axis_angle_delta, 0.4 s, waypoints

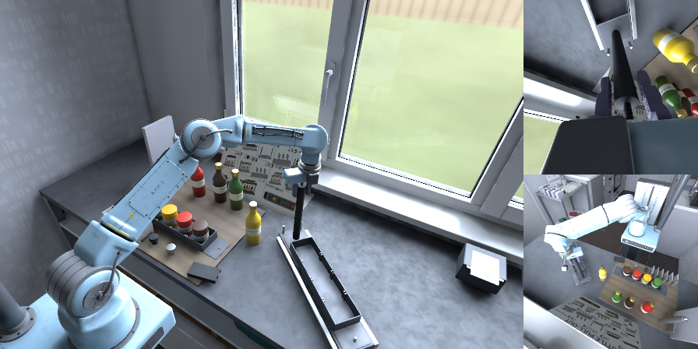R 666 -247 251, -1 0 -100, -72 69 1, 34. Base. Camera -82 -539 886, 69 43 -58, 54 -84 1

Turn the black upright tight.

position: 0.4 1.3 0.0; rotation: 0.01 0.00 1.00 51.4
base: 0.0 0.0 0.0
